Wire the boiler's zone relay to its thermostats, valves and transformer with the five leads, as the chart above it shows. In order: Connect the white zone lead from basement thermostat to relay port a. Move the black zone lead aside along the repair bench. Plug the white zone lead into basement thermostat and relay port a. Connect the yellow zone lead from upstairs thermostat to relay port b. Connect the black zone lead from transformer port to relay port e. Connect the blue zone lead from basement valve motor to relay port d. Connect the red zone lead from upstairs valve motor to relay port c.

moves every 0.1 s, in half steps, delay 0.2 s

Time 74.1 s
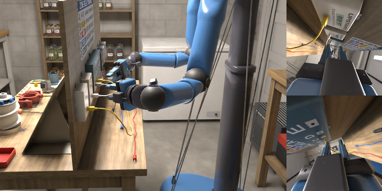C520 R460608596446527420525596516029e571590656 L473587499438522575479403511029e552585521

R497528569521520478500 L537512577482490472500
R497528569521518478500 L536516576482490472500
R497528567521518478500 L536520576481490474500
R497526567522518480500 L536524578480490472500
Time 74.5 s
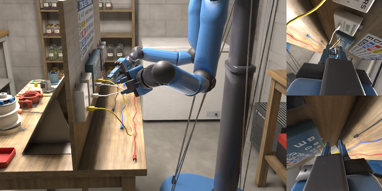C520 R460614610442545432540588525029e574590656 L480588514438543566459411520029e562589538

R499526565522518480500 L534526580480490472500
R500524564521520478500 L530530579480490475500
R500524564522520480500 L527534579478488476500
R500524561522518480500 L524536579477488475500
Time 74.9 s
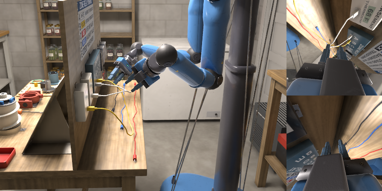C520 R460620627443566451559574532029e572590656 L489594533446567551437428529029e573590551

R500522558521518481500 L520536577478488476500
R500522558521518481500 L514538575478488479500
R501520557521516481500 L510542573477488481500
R501518554521516481500 L503544575477488481500
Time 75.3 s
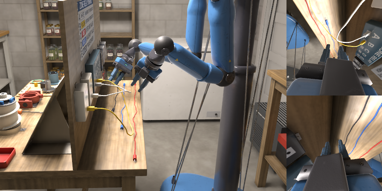C520 R460626641449581470574559532029e569590656 L494602550456584533422446533029e587588554

R503520555519518480500 L495548575477486481500
R503520558521520478500 L486552575476484479500
R504518559522520480500 L478552575474484481500
R504516556522518480500 L466550573474482484500
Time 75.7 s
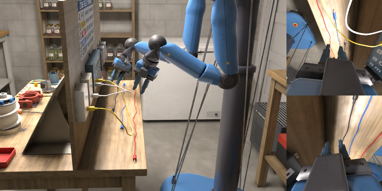C520 R460630653459590489585543530029e563590656 L495612567467594513412465533029e586589545

R507516556522518480500 L456550569476482485500
R507516556521520481500 L446550562477482486500
R507514556521520481500 L438548554477482486500
R507514554522518480500 L429542545479482488500
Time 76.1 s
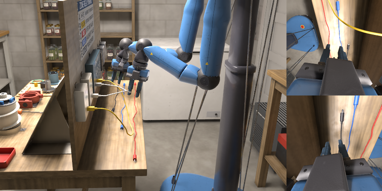C520 R461634666473596510594524522029e556590656 L488624582480597490405483525029e566590550

R507512551522518480500 L423538540481482490500
R507510545518516484500 L429534531486484492500
R506506534514512488500 L447524521489488495500
R505502521510508493500 L465514513493492496500
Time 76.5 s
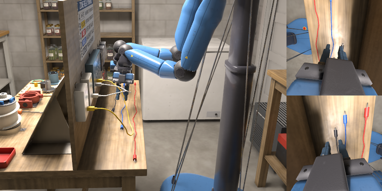C520 R463637678490595528599507511029e548588657 L473633593492596472401495513029e544585565

R503500511507504496500 L480506506497496497500
R504500504503502497500 L492502500
L499502499
L500500500
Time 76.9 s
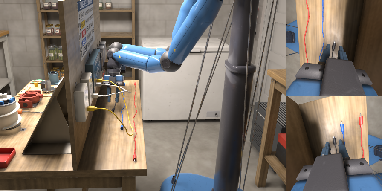C520 R463639683498593536600500504029e544587657 L464637597498594465400500506029e532578573

hold
hold
R499520501 L501522501
R499540501 L503544500497502500500
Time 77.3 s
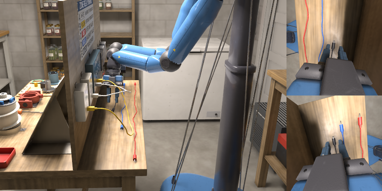C520 R464639683499593536600499504029e544587657 L463638596498594465400500506029e531578573

R499542501499500501500 L503546500
R499532499 L501536501
R500518500 L500520500
L500506500
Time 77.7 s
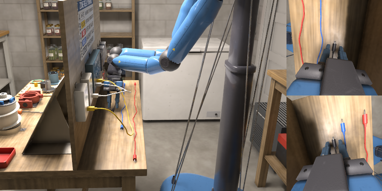C520 R463645684499593536600500504029e544587657 L464645596498593464400500507029e531578574

R500502500
R500502500500500500471 L500502500500500500471
hold
hold
hold
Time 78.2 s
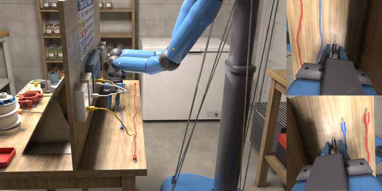C520 R463647683498593536600500504029e543587657 L464647597497593464400500507029e530577574

hold
hold
hold
hold
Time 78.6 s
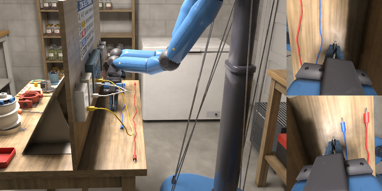C520 R463647683499593535600500504011e544587657 L464647597497593464400500507012e530577574

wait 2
R501480493499496499500 L503476500500504500500
R502460483496490499500 L504450501500510500500
R505460466494478500500 L510438504504520501500
R508472455492470500500 L518438504504528501500
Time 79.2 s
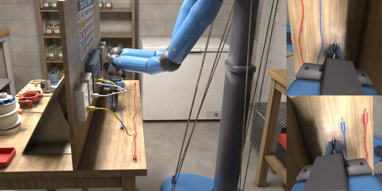C520 R463644682498594535600500506011e544587657 L464644597496593464400500509011e531578574

R506474450490466499500 L521440507503534503500
R502474452492464500500 L517442508503534503500
R496474455493464502500 L514448508504534501500
R495474459496464502500 L512452511504536501500
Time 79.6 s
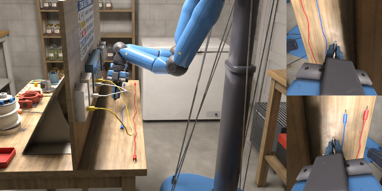C520 R464638673491596528596501529011e549588656 L468630598487594469405497531011e539582570

R494472463497464503500 L510456513503536503500
R494470463497464503500 L509458511503534503500
R495470465497464503500 L506462511504534504500
R495470468500464503500 L505466513504534504500
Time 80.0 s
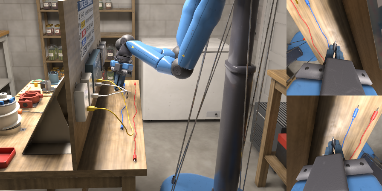C520 R463632664482596521584504554011e552589655 L470620600478595476417494555011e544584568

R494468472502464504500 L500470514502534504500
R494466472502464504500 L497474514502534504500
R495464473503464503500 L496478516502536504500
R494464475503464503500 L495480517502536504500
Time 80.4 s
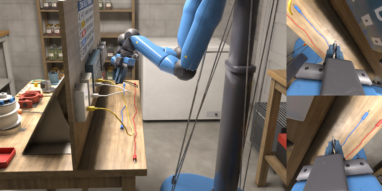C520 R462625657475596515566505575011e554589655 L471613603470594485434490575011e547586566

R495464476503464503500 L492482517500534503500
R495462476503464503500 L488484516499534504500
R495460479503464503500 L483488517497534503500
R497460480504464501500 L482490519496534502500
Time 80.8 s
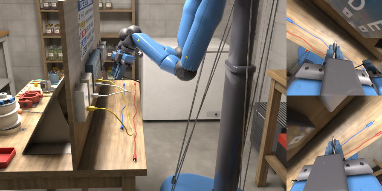C520 R461617651469595510543505590011e554589654 L469609607465593495457489589011e548586565

R497460480504464501500 L478488517493534502500
R498458482504464501500 L478486515492532500500
R498460482504466501500 L479476508489528497500
R494464483503472503500 L479468502489522497500
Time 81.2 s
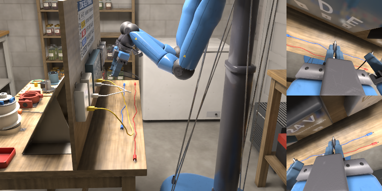C520 R460608647466594504516502599011e551589654 L465606611463593500482492598011e545585567

R483476489501482501500 L473474499491514497500
R473488496501490501500 L470488499496506499500
R476496499 L476496499
R487498499 L487498499
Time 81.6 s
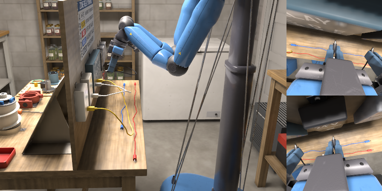C520 R458601644464593499498500600011e547588653 L459601611465594499496500600011e539582570

R496498499500500500500
hold
R503498500
L500500500
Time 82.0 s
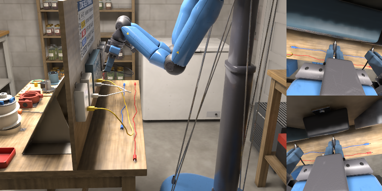C520 R455601644464593499497500600011e544587653 L456601611464593499496500600011e536581571

hold
R497500500 L497500500
R494498497 L494498500
R491496497 L492498500
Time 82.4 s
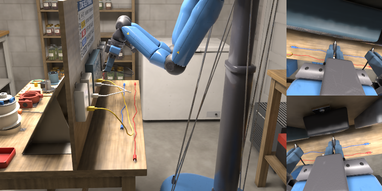C520 R455601644464593499497500600011e544587653 L457601611464593499496500600011e536581571

R490496499 L490498502
R492498500 L490498502
R492500500 L490500499
R490500499 L490500499
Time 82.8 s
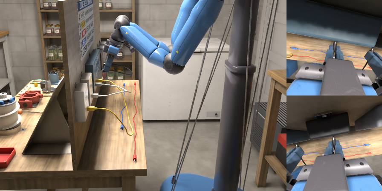C520 R453600643464593499497500600011e542587653 L455600611464593499496500600011e535580572

R489498500 L489500500
R486498500 L486500500
R483498500 L483500500
R482498499 L480500500
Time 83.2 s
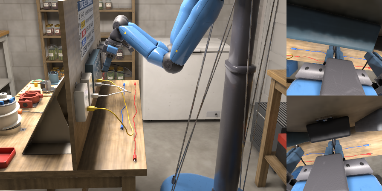C520 R452600643465594499497500600011e541586652 L453600611465594499496500600011e534579572

R479498499 L477500500
R476500499 L476500499
R473500499 L472500501
R472500501 L472502501
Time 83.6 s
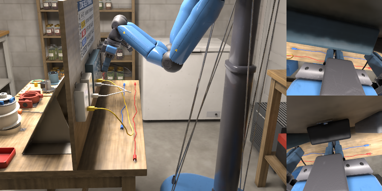C520 R451600643466594499497500600011e539586652 L452600611466594498496500600011e532579572

R473498499 L470500499
R467500499 L466500501
R463500498 L462500499500500506500
R489508500500500500500 L489508500500500500500
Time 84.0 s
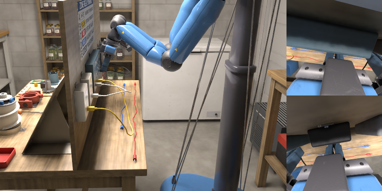C520 R450600643466594499496500600011e537585652 L452600611467594498496500600011e531578573

R489508500
hold
hold
hold
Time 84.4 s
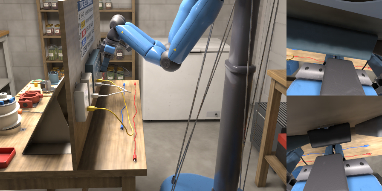C520 R450601643468595499496500600012e537585652 L451600611468595498496501600011e531578573

hold
R489506500 L492506500
R493506499 L494506500
R494506500 L497506500
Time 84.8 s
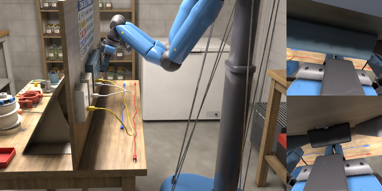C520 R450601643467594499496500600011e537585652 L451600611467594498496500600011e531578573

R496506499
hold
hold
R497502500 L497502500
hold
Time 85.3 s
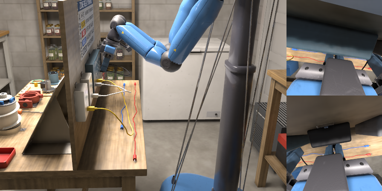C520 R450601643466594499497499600011e538585652 L451600611467594498496500600011e531578573

hold
hold
R500500500 L500500500
hold
hold
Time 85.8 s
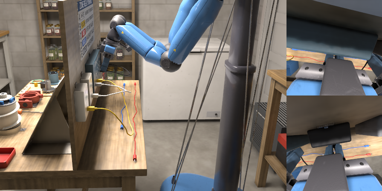C520 R450601643467594499496500600011e538585652 L451600611467594498496500600011e531578573

hold
R500500500500500500515 L499500501500500500515
hold
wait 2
L500500500
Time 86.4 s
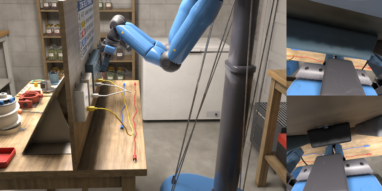C520 R450601643467594499496500600011e538585652 L451600611467594498496501600011e531578573

R500500500
R503496500 L504498498
R518478501500502500500 L510490498
R537466505500508503500 L517480500
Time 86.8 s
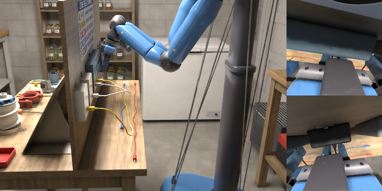C520 R450601643467594499496500600026e538585652 L451600611467594498496500600026e531578573

R555470514500518508500 L521476495501498501503
R567480523500526514500 L525476491502496504500
R569492530499530516500 L529478481502492510500
R562502534499532516500 L532480475502490513500
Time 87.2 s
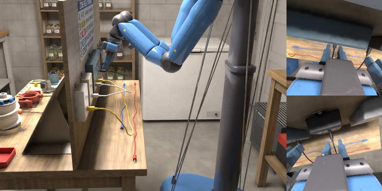C520 R459595646463593502506500600026e543587653 L455596610466594499495500600026e533579573

R550512540497534514500 L532488472502488513503
R542522546497534514500 L530494471503486514500
R532532550496536513500 L528500471502486516500
R525538555493536510500 L528506474500486514500
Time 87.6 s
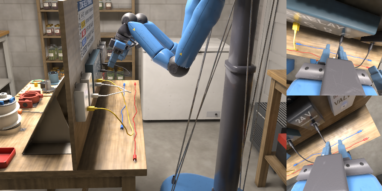C520 R472596654454588511530504595026e561590655 L462593605458591497487497599029e540583569

R518544556493536507500 L526512475502484513500
R511550558494536506500 L526518475502484513500
R505554558493536504500 L526524475502484513500
R501556557493536502500 L526532475502484513500
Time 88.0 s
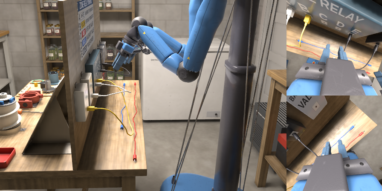C520 R477605666452585520554511583026e575590656 L468594599449586493476494597029e550587563

R498556554493536499500 L525538474502484510500
R494556552493536496500 L525542474500482508500
R493554548494536494500 L524546475499482507500
R490550545496536493500 L525548474499482504500
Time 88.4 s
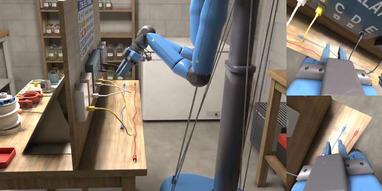C520 R477617678458587528575515564026e578590655 L473602594443581487465490593029e560590556

R491548541496536490500 L526546473496484502500
R491544536494536489500 L526542470494484500500
R492540531494534489500 L528536465494482497500
R492536528497534489500 L530528463493482496500
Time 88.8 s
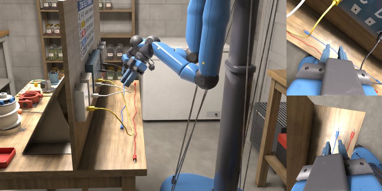C520 R474629688472590534590512541026e569590656 L479612588443579478453491588029e568590550

R493530521498534487500 L527518463491486495500
R493524516498532487500 L523508467494490494500
R495516511498524490500 L518500473496492496500
R497510506498518493500 L514498480494494497500
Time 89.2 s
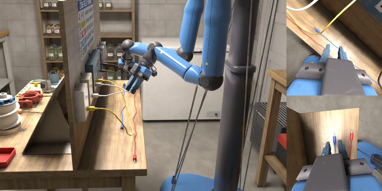C520 R473636693488593536598506519026e558590658 L484617581448579468444496583029e571590546

R500506503498510496500 L508498489496496499500
R501504501500504497500 L506500494499498499500
hold
hold
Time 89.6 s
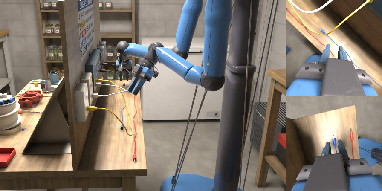C520 R472639695499593536600500504026e551589659 L487617576451579463440500580029e573590545

R500502500
R500518500499500501500
R499534499
R500536500
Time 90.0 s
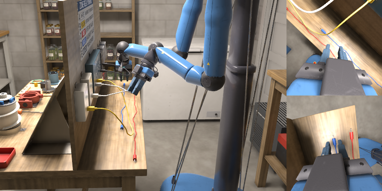C520 R472640695499593536600500504026e551589659 L488617576451579463440500580029e573590545

R500530500
R500518500
hold
hold
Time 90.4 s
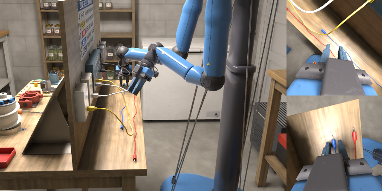C520 R472647695499593535600500504026e551589659 L488617576451579463440500580029e573590545

R500500500500500500474
hold
hold
hold
hold
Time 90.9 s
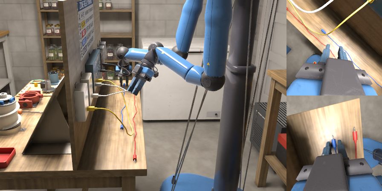C520 R472647695499593536600500504017e551589659 L488617576451579463440500580029e573590545

hold
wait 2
R501486501 L496526493506492503500
R502472504 L497554486513484504500
R502466513500496500500 L525560480516476504500
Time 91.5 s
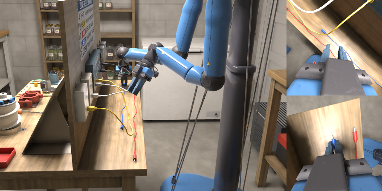C520 R472647695499593536600500504011e551589659 L488617576451579463440500580029e573590545

R503466523500492500500 L552552480517470502500
R506466534500488500500 L559540482514468500500
R507468542500486500500 L551528485510468496500
R505470544500486500500 L532522489510466493500
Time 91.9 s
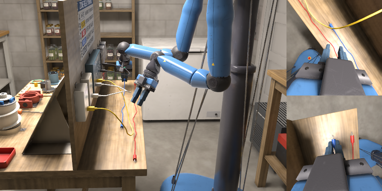C520 R472640698497594535600500508011e552589659 L494630572457583463425490565029e578590541

R505470544501486501500 L515518493508466491500
R507474539501484501500 L497514497507466490500
R508478532501482499500 L482510499507466490500
R508478530501482499500 L466508501505466491500
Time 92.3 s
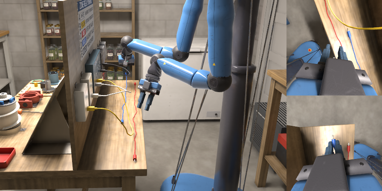C520 R474633708492593535598501519011e553589661 L500635570471587460411490544029e578590540

R508480527500484500500 L451506502505466491500
R508484521500486500500 L434506506504466490500
R506486520501490499500 L424504507503468491500
R503490514500492500500 L432502507503476494500
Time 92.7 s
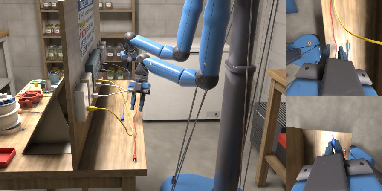C520 R476628714488593534595501532011e554589662 L491637570488590459402496518029e567590550

R502492510500494500500 L451500505503484497500
L472500503501490499500
R503496503500498500500 L487500502501494499500
hold
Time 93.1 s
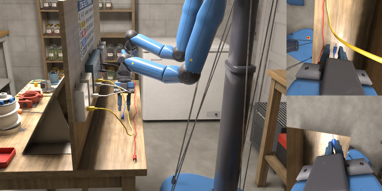C520 R476627717487593533593500537011e554589663 L479638571499591459400500502029e551588558

hold
hold
hold
L499512513499504501500
L499524521500506503500
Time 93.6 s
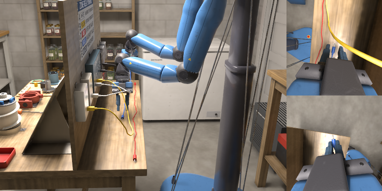C520 R476626717486593533593500538011e554589663 L477638571501591459400500500029e548587559

L500528517501506501500
L502528507
L500526503500500500500
L499524501
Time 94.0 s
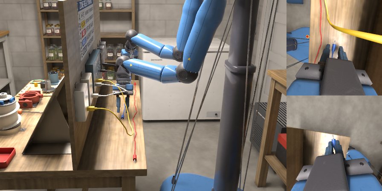C520 R476626717486593533593500538011e554589663 L477642574498591459400500503029e548587560

L500516500
hold
L500502500500500500471
hold
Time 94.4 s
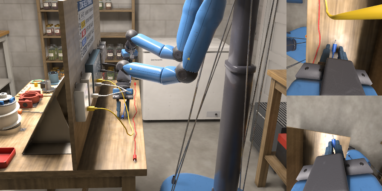C520 R476626717486593533593500538011e554589663 L477647575499591459400500503029e548587560

hold
hold
hold
hold
